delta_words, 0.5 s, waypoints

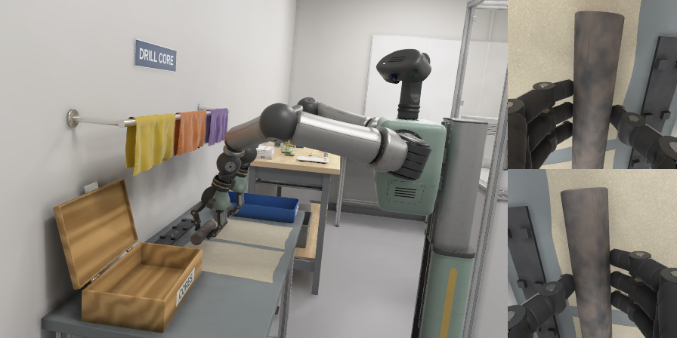R -77 450 1639, -29 96 6, 94 29 -19, 30, tips 0 -24 144, 23 23 146, 0 23 146, -23 23 146. L -126 453 1387, -27 96 6, -94 -28 19, 30, tips 0 24 144, 23 -24 147, 0 -24 147, -23 -24 147. Base. Camera 534, 1 17 98, 100 -7 0

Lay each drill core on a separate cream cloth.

R right 96 down 9 near 8 tipnear 2 cw 1 tipright 11 close 14t500525490i500488496m500488496r500488496 L right 92 down 7 near 31 tipnear 2 tipright 11 close 15t500476490i500515496m500515496r500515496 B500500500
